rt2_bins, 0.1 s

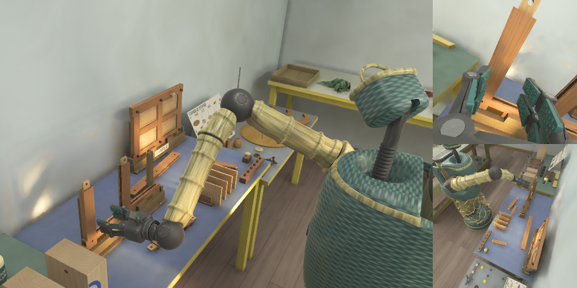R 777 288 178, 98 -1 -18, 2 -99 16, 55. Base. Camera 87 1049 995, 36 -81 -46, -89 -45 8

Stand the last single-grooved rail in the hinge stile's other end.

0 123 121 126 119 139 131 129 128 128 128
